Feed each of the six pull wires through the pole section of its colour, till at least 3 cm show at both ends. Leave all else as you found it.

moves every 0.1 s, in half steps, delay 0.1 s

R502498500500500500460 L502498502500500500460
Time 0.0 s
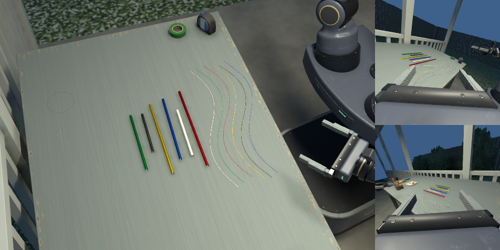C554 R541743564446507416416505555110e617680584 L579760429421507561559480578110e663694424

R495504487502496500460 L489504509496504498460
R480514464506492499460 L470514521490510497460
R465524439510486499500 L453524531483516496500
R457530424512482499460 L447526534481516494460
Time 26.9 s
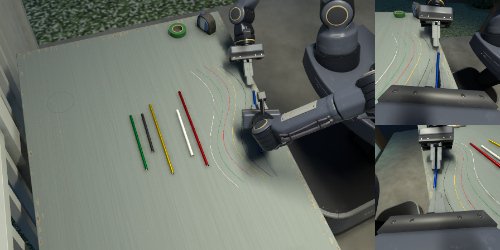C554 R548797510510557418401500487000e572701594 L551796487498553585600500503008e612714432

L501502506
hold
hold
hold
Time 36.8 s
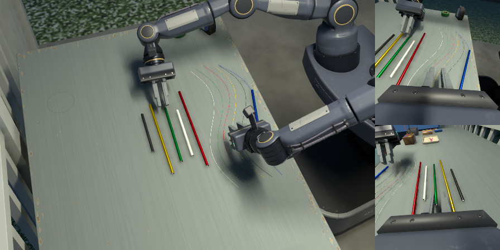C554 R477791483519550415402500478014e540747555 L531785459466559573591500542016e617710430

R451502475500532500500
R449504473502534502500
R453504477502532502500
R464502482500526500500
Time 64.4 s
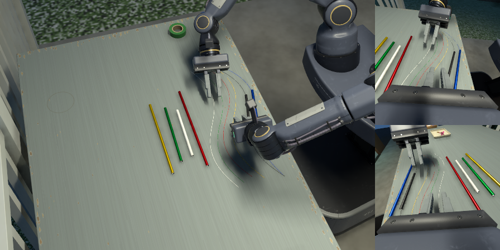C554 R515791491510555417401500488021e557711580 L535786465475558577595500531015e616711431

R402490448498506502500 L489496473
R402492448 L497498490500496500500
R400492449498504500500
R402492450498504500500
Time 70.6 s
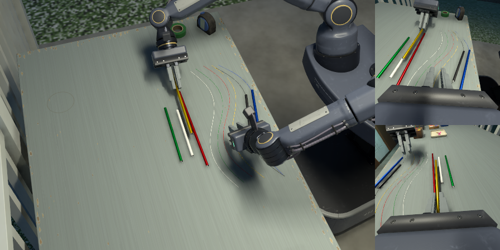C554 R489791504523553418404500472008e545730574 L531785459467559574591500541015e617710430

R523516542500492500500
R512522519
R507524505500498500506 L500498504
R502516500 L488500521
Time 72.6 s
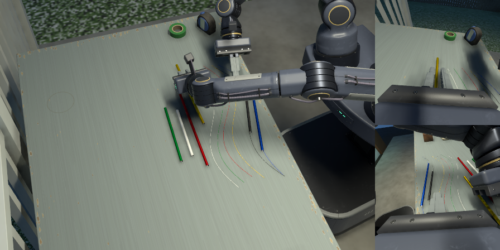C554 R535783503509555417401499489000e574698589 L492791518472552581594499533015e585743465

L502506498
hold
hold
L502498500
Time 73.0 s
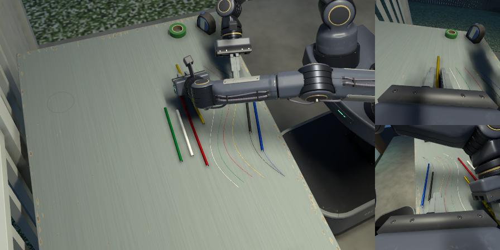C554 R535783503510555417401500488000e574698589 L492793519471552581594500534015e585744465

hold
hold
R502498498
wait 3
L506506497500502500500
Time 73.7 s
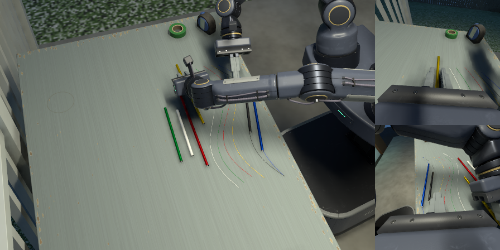C554 R535783502510555417401500488000e574698589 L492793519471552580594500534015e585745466

L506516497498504500500
L506520497
L504516500
L504508500
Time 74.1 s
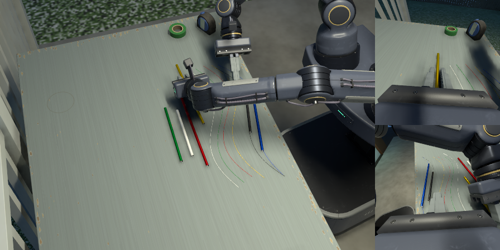C554 R535783502510555417401500488000e574698589 L492796519473553580595500532015e584747466

L502504500
R502500498
L502504500500500500497
hold
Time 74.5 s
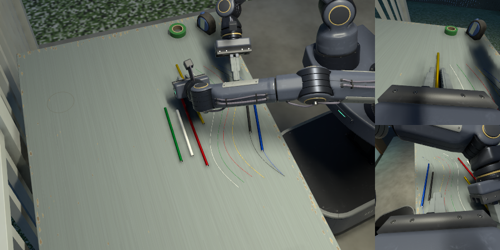C554 R535783502510555417401500488000e574698589 L492797518473552581595500532016e584747466

R502498500
L502504500498500500497
hold
L502504500500500500497
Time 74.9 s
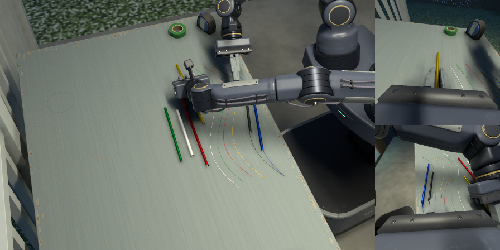C554 R535783502510555417401500488000e574698589 L492797519473552581595500531012e584748466

hold
L502504500498500500497
L502504500
hold
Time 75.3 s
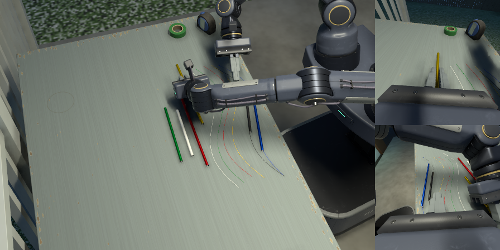C554 R535783502510555417401500488000e574698589 L492797519473552581595500531008e584748466

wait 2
L504490496
L507464487
L518448466500496500500
L540458439500494500500
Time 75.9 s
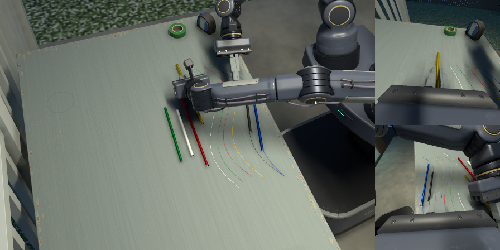C554 R535783502510555417401500488000e574698589 L492794517473552581595500531008e585746465

L555478417500492500500
L564492408500490500500
R503500490504498502500 L568498404500490500500
R507502469513494505500 L568500402500490500500
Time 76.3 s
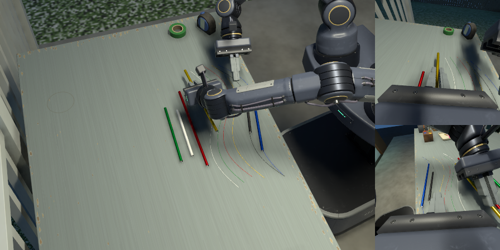C554 R535783502510555417401500488000e574698589 L502789503468552579593500537008e593728451

R508506447521488508500 L566500404500490500500
R510508430528484513500 L568500402500490500500e556460444
R512510424530482515500 L568500404500492500500
R514508422530482515500 L568500404500492500500
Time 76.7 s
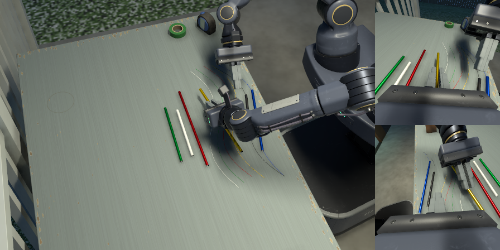C554 R536785493513566426402497480000e572697580 L516789482462552577590500544008e606718437

R512508422532482515500 L566500402500490498500
R512508422532482515500 L566500404500490498500
R512508422530482515509 L566500404500490500500
R512508422530482515500 L568500404500490500500
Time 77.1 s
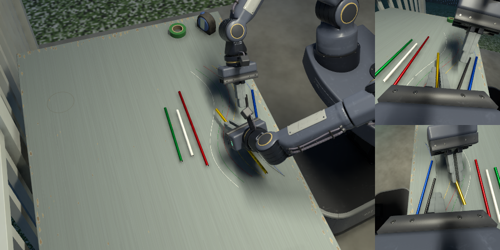C554 R539787477514582444406493466000e571695561 L529789462457552574586500551008e618712427

R510508424530482513500 L566498406500492500500
R510508422532482515500 L566498404500490500500
R508508425532482515500 L566500404500490500500
R510506424532482515500 L566500404500490498500
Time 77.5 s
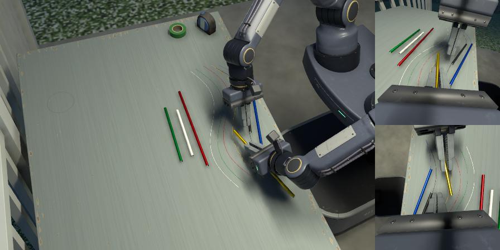C554 R540789460512593465412493452008e573699539 L543789442451552570582500557008e630709420

R508506425530482515500 L566500404500490498500
R508504423530480515500 L566500404500490500500
R507508431528482513500 L562502409500492500500
R507512435523486510500 L561508413500492500500
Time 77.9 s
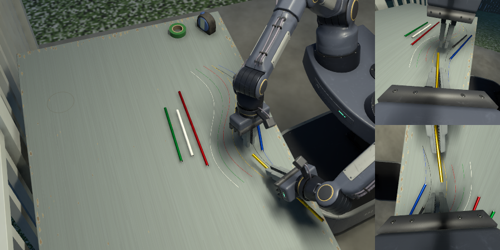C554 R542790446506599485419496441008e577709516 L554789424447552567578500562008e639709415

R504520447513492507500 L551516430498494500500
R504526461504496504500 L537524452
R503522475 L521522474
L511512489
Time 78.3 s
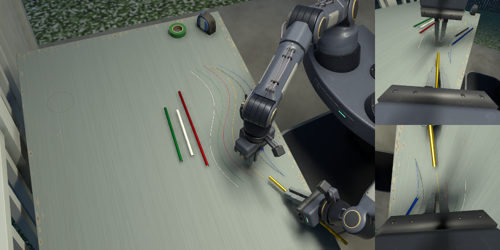C554 R543794433500600500425500434008e580725501 L567793406443552564575501566008e644711411

hold
R500498502 L500498504500500500500
hold
L500498502
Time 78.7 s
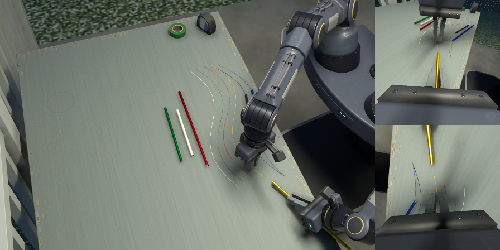C554 R543796431500600500425500434008e580727500 L568794405444552564575500566008e644713410

hold
R500498504
R501498506 L500496502
R501498508
R501498506
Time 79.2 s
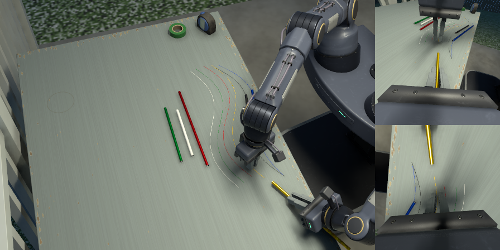C554 R543796431500600500425500434008e580727500 L568794404444552564575500566008e644713410

L500498504
hold
hold
R504504502500498500500
R506510499500496500500 L500498502
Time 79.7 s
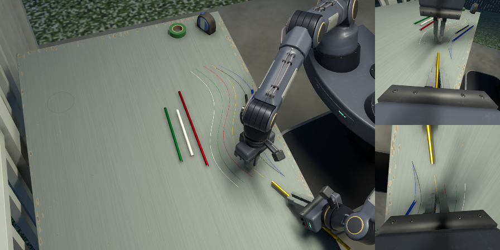C554 R543796431500600500425500434008e580727500 L568794405444552564575500566008e644713410

R506514497
R502514500
R502508502
R500502504
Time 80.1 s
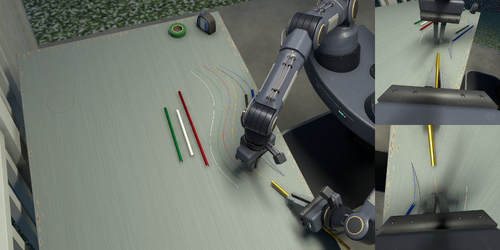C554 R544799431500600500426500432008e580728499 L568794405444552564575500566008e644713410

R500500504500498500497
hold
R500500504500500500500
hold
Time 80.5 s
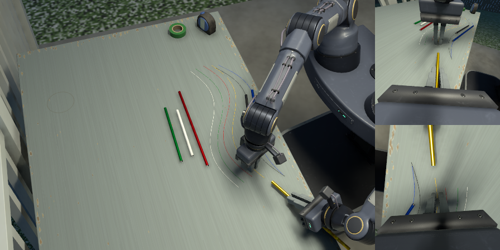C554 R544799431500600500427500432008e580728500 L568794405444552564575500566008e644713410

hold
R502500502
hold
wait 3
R502494504 L499500508500498500500
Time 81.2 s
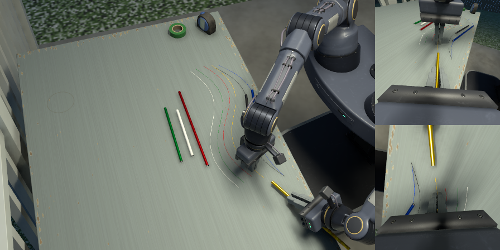C554 R543799431500600500427500432001e580728499 L568794405444552564575500566008e644713410

R504490504 L496502515
R506484503 L494504517500498500500
R506486503 L496504515500496500500
R504490504
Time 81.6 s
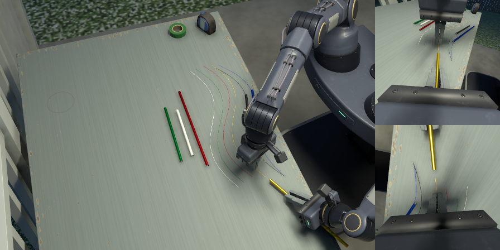C554 R544797431500600500427500432001e580727500 L567795407443552563574500567008e644712410

L501498506
hold
L500498502
hold
L497498506
L495498511
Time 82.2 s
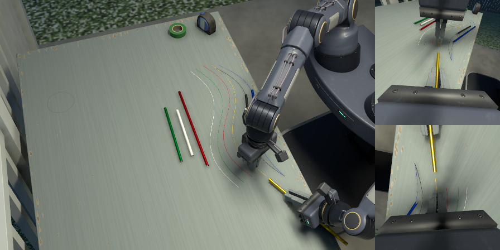C554 R545797431500600500427500432001e581726500 L566795408442552563573500568008e644712410

L493498513
L493498513
L490498515
R500498502500500500507 L488498517
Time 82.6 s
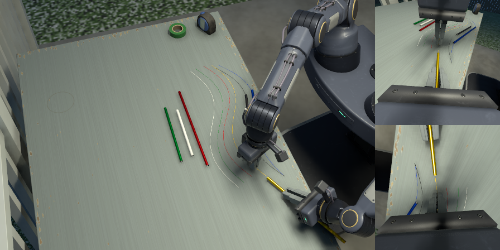C554 R545797431500600500427500432001e581726500 L565796409442552563573500568008e643712411

L482498520
L479498524
R502498504 L475498529
L477498527
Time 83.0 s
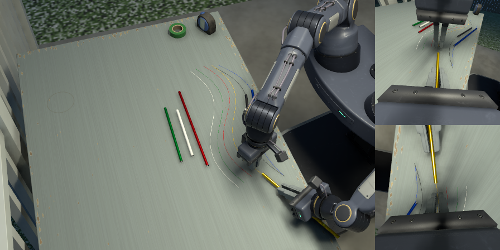C554 R544797431500600500427500432007e581727500 L562796412442552563573500568008e641712412

L486498518
hold
hold
hold
R497490506
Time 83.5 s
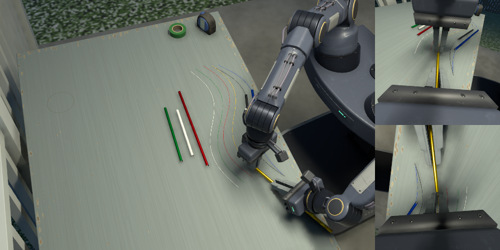C554 R545797431500600500427500432007e581726500 L558796416442552563573500568008e640711412

R493480513498500500500
R487476530494504499500
R483478548487508495500 L500498504
R485486568479514490500 L497498508500498500500
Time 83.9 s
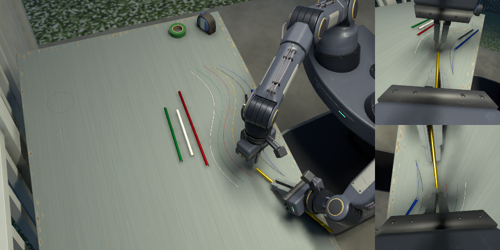C554 R543794433501600499426500433007e580722503 L558796416442552563573500568008e640711412

R492494575472518487500 L494498515500496500500
R495498581470520487500 L494496517498496500500
R497498583468522487497 L494496515498496500500
R497498583468520485500e470458614 L494498515500494500500
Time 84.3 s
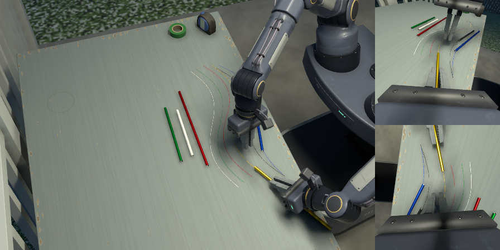C554 R540792448507598481418494443007e575706522 L557796418441552561572500569008e640711413

R495498581470520485500e470472612 L494500515
R493498583470520485500 L495498511
R495496581468520485500
R493496583468520485500
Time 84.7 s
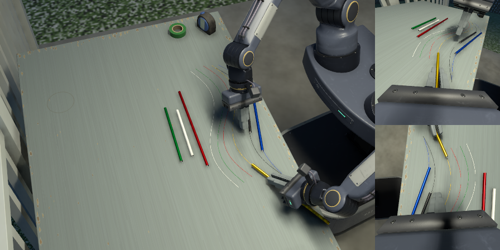C554 R539792464512590458410492457000e570699546 L556796421439552560570500571008e640710414

R491496581468520485500
R493496579470520487500
R491496581470520487500
R491496583468520485500
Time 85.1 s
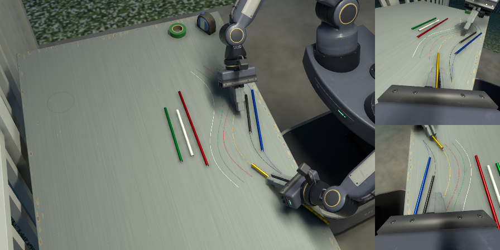C554 R538791481512577437404493473000e567698568 L556795421439552560570500571008e640710414

R491496583468520485500
R493498579470518487500
R493504569477514490500
R494514557487508493500
